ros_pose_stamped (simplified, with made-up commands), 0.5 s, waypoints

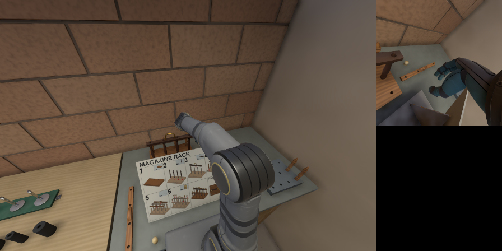R 474 -66 238, 2 -4 -100, 34 -94 5, 27, tips 13 20 104, 20 60 105, 6 59 105. Base. Camera 23 135 719, 76 -22 -61, -28 -96 0
pose: {position: {x: 0.4743, y: -0.0665, z: 0.2375}, orientation: {x: 0.985, y: 0.170, z: 0.005, w: 0.023}}
gripper: {position: 0.0272}
thumb: {thumb_x: 0.0128, thumb_y: 0.0195, thumb_z: 0.1041}
index: {index_x: 0.0202, index_y: 0.0596, index_z: 0.1051}
middle: {middle_x: 0.0059, middle_y: 0.0591, middle_z: 0.1053}
base: {forward: 0.0000, left: 0.0000, turn_left: 0.000}

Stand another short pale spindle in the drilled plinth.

pose: {position: {x: 0.4153, y: -0.2824, z: 0.2456}, orientation: {x: 0.990, y: 0.139, z: 0.001, w: 0.027}}
gripper: {position: 0.0273}
thumb: {thumb_x: 0.0121, thumb_y: 0.0199, thumb_z: 0.1041}
index: {index_x: 0.0201, index_y: 0.0589, index_z: 0.1051}
middle: {middle_x: 0.0059, middle_y: 0.0592, middle_z: 0.1053}
